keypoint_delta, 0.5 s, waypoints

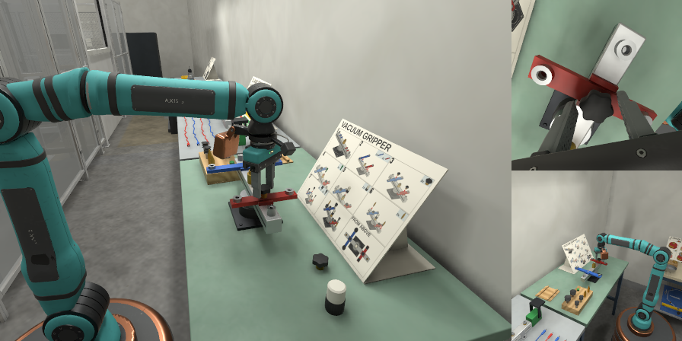R 14 365 697, 0 100 0, -57 0 -82, 50. Camera 513, -1 41 91, 100 2 0

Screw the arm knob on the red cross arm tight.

R500500500472501458529501541
